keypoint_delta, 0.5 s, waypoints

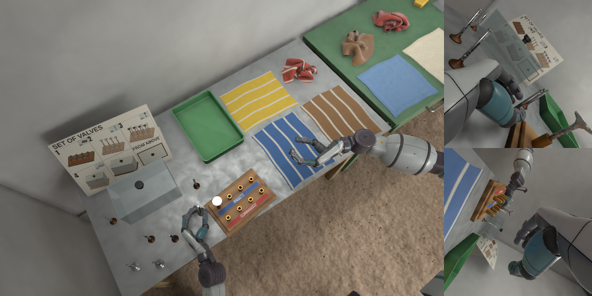R 234 1093 502, -90 1 44, -44 0 -90, 41, tips 21 27 153, 30 88 155, 6 89 154. L -174 1226 272, 24 13 96, 97 -1 -24, 21, tips 21 -37 153, 30 -78 155, 6 -79 154. Base. Camera 1268, -6 91 42, 100 6 0

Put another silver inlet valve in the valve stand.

R500500500502500504498500496t500500500 L500500500486501503514501497t500492500i500509500m500509500
